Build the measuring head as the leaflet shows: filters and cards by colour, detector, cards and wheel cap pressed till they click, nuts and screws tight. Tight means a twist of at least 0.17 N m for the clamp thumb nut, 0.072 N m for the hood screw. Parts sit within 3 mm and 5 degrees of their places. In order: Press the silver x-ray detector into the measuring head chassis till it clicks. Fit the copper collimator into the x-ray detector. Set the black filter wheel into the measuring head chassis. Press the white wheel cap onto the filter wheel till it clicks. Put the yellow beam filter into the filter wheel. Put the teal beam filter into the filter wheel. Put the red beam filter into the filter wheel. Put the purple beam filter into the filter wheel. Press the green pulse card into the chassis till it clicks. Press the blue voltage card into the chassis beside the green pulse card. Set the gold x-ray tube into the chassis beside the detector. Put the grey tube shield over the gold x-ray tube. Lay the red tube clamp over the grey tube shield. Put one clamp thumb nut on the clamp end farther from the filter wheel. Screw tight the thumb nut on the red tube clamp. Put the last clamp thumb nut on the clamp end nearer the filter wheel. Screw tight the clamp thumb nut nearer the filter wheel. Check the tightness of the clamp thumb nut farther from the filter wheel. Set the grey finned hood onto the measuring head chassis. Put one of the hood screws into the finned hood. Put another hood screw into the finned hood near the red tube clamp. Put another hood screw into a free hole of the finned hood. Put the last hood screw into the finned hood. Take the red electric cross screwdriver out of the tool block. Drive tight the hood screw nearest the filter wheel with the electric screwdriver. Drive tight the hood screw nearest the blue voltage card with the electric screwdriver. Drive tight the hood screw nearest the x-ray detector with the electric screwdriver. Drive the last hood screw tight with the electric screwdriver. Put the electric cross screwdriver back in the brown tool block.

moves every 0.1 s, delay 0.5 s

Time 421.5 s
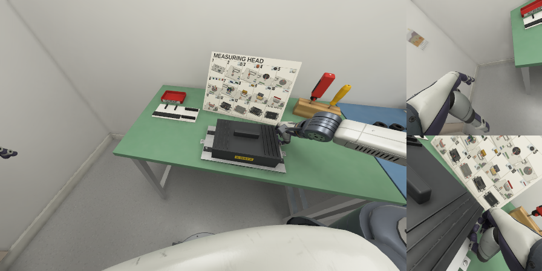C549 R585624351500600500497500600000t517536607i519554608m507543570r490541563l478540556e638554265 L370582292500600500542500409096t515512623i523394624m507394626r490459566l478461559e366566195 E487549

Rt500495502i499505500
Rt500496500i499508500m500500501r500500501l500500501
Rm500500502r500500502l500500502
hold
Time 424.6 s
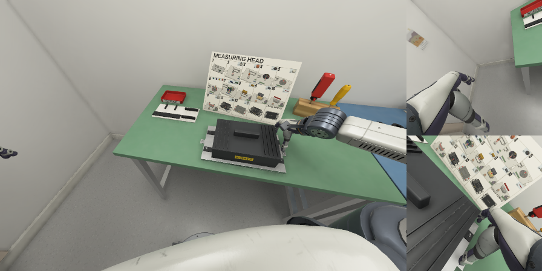C549 R585620351500600500497500600096t515488623i523603625m507604626r490541566l478539560e638554264 L370582292500600500542500409096t515512623i523394624m507394626r490459566l478461559e366566195 E487549

R500462501
R501453501
R501449501500500500500t500504501i501500500m500498500e501503500
R506449505500502500500t500516502i501490500m500488500e500503506
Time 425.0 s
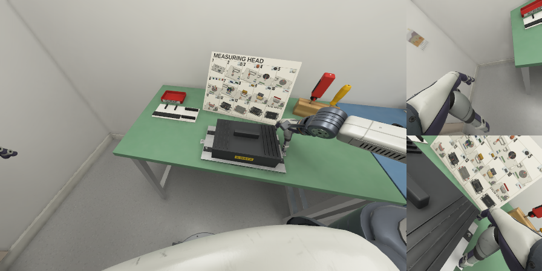C549 R585618351500600500497500600096t515488623i523602626m507606625r490541566l478539560e638554263 L370582292500600500542500409096t515512623i523394624m507394626r490459566l478461559e366566195 E487549

R513451512500504500500e498501512
R522459521500506500500t500506500i500492499m500488500
R530470529500508500500t500503500i500499499m500495500
R535477534500509500500m500499500
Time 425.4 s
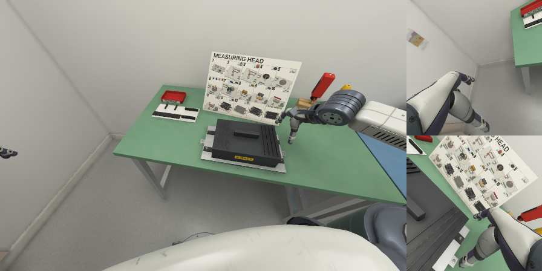C549 R585600352500600500498500600096t515488623i523602626m507606625r490541566l478539560e638554262 L370582292500600500542500409096t515512623i523394624m507394626r490459566l478461559e366566195 E487549

R537481535500509500500t500504500i500499500m499500500r500500498l501500499
R537483535500510500500t500501500i500499500m500499500r500499500l501500500
R537484535500510499500t500502500i500498500m500498500r500500499l500500499
R538484536500510499500t500499500i500499500r500500501l500500501
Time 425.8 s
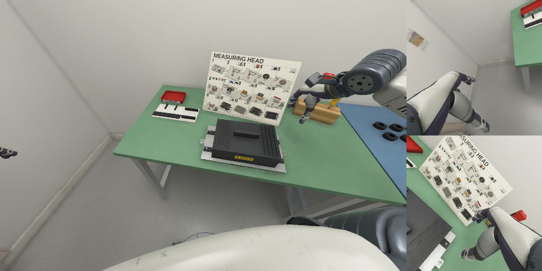C549 R594580360500600500506500600075t515501624i524591626m507591625r490541566l478539560e638554268 L370582292500600500542500409096t515512623i523394624m507394626r490459566l478461559e366566195 E487549

R538484536500510499500
R538483536501510499500i500501500
R538483535501510499500e484489532
R538483536501510499500e481486532
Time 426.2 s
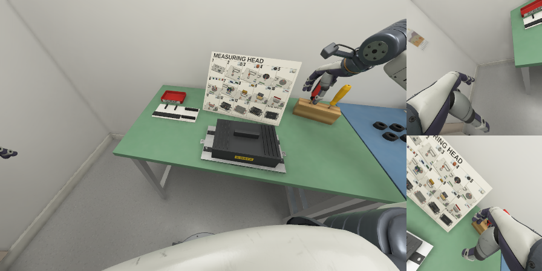C549 R608573373499600500519500598071t515504625i524590625m506591625r490540566l479539559e635552279 L370582292500600500542500409096t515512623i523394624m507394626r490459566l478461559e366566195 E487549

R537483536501510498500
R534493532500509498500
R528507527500508499500
R519516517501506499500
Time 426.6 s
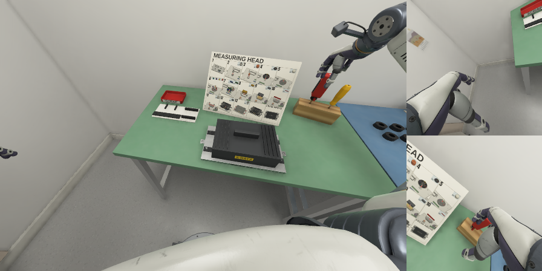C549 R624565388499600499533501595071t515504625i524590625m506590625r490540566l479539560e629549292 L370582292500600500542500409096t515512623i523394624m507394626r490459566l478461559e366566195 E487549

R509519508
R503514502
R501507500
hold
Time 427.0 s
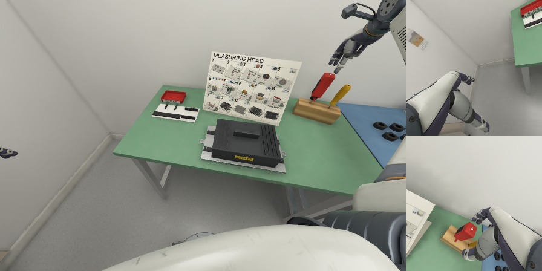C549 R640562404499600499546502589072t515504625i524590625m506590625r490540566l479539560e619544307 L370582292500600499542500409096t515512623i523394624m507394626r490459566l478461559e366566195 E487549

hold
R501507501
R502515501501499500500
R501520501
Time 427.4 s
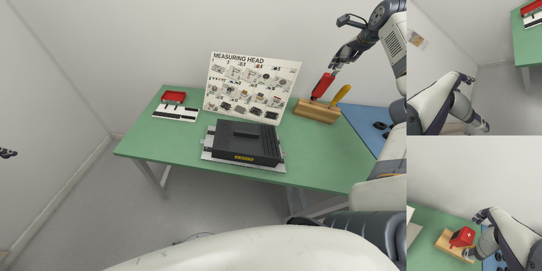C549 R643567406500600500548501588072t515504625i524590625m506590625r490540566l479539560e618546307 L370582292500600500542500409096t515512623i523394624m507394626r490459566l478461559e366566195 E487549

R501522500
R500522500
R500522500
R500521500
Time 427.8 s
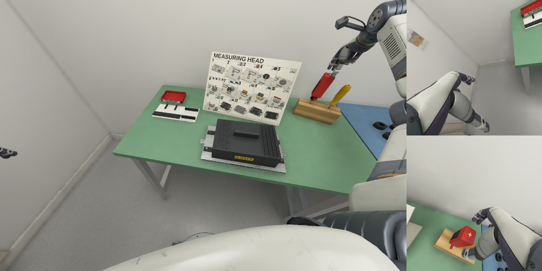C549 R643570406500600500548500588072t515504625i524590625m506590625r490540566l479539560e619547307 L370582292500600500542500409096t515512623i523394624m507394626r490459566l478461559e366566195 E487549

R500520500
R500515500
R500510500
hold
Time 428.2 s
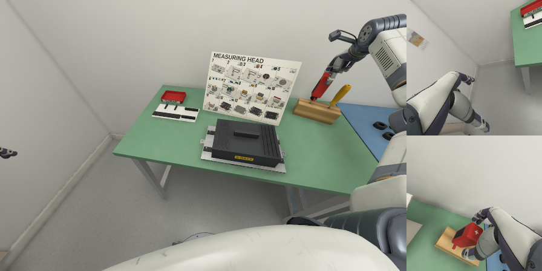C549 R643580406500600500547500588072t515504625i524590625m506590625r490540566l479539560e621551304 L370582292500600500542500409096t515512623i523394624m507394626r490459566l478461559e366566195 E487549

hold
hold
Rt500504500i500495500m500495500
hold
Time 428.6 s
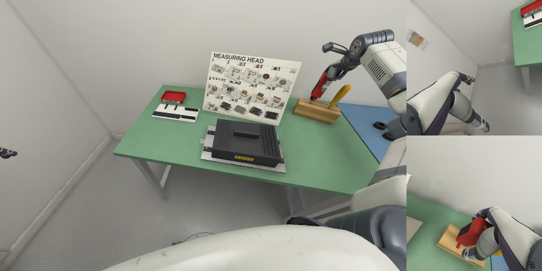C549 R643586406500600501547500588072t515504625i524590625m506590625r490540566l479539560e622553303 L370582292500600500542500409096t515512623i523394624m507394626r490459566l478461559e366566195 E487549

Ri500495500m500495500
Rt500504500i500495500m500495500
Ri500495500m500495500
Rt500504500i500495500m500495500
Rt500504500i500495500m500495500
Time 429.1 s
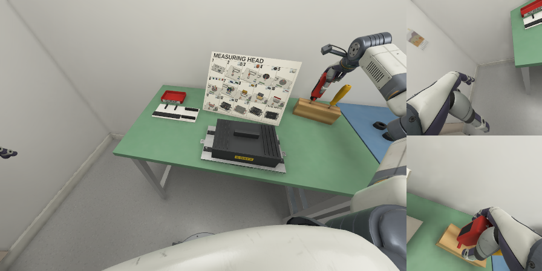C549 R643587406500600501547500588065t515506625i524587625m506586625r490540566l479539560e622553303 L370582292500600500542500409096t515512623i523394624m507394626r490459566l478461559e366566195 E487549

Rt500504500i500495500m500495500
Rt500504500i500495500m500495500
Rt500504500i500495500m500495500
Rt500504500i500495500m500495500
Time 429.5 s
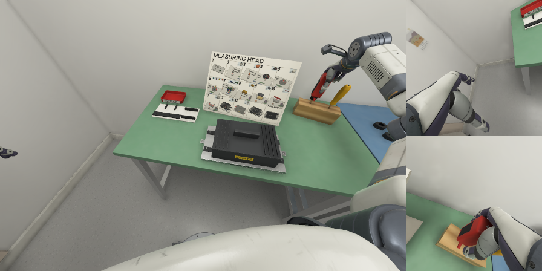C549 R643587406500600501547500588057t515510625i524581625m506581625r490540566l479539560e622553303 L370582292500600500542500409096t515512623i523394624m507394626r490459566l478461559e366566195 E487549

Rt500504500i500495500m500499500
Rt500505500i500501500
Rt500501500i500499500m500499500
Rt501515497i499491498m500491497r500500498l500500498
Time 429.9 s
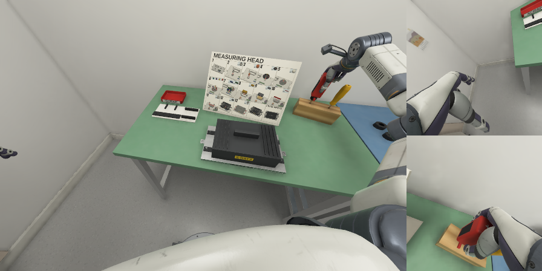C549 R643587406500600501547500588046t515514625i524575625m506575626r490540566l479539560e622553303 L370582292500600500542500409096t515512623i523394624m507394626r490459566l478461559e366566195 E487549

Rt502530492i498483496m499484495r500500497l501500497
Rt504540485i497478493m499480492r500500497
R500500500r500500497l501501497
Rt504540484i498478493m499479492r500500497
Rt503540485r500500497l500500498
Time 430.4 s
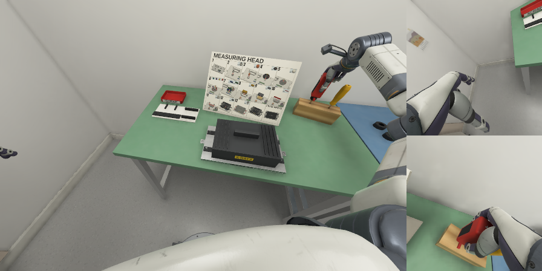C549 R643587406500600501547500588037t516519625i524572625m506572625r490540565l478539559e622553303 L370582292500600500542500409096t515512623i523394624m507394626r490459566l478461559e366566195 E487549

R500496500r500500497l500500498
R500489500
R500480500m500480492r500501497l500501498
R500475499e497487504
R499472499500500499500e496488506
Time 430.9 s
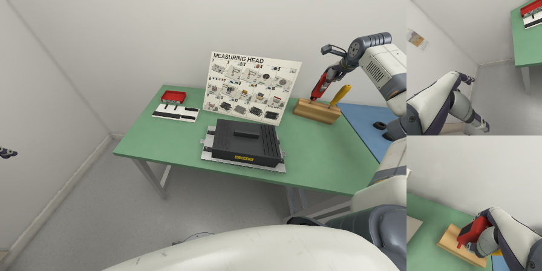C549 R643587406500600501547500588036t516520624i524571625m505571625r490540562l479540556e622553303 L370582292500600500542500409096t515512623i523394624m507394626r490459566l478461559e366566195 E487549

R499472500r500501498l500501498e495489505
R500473500
R500472500
R499474499
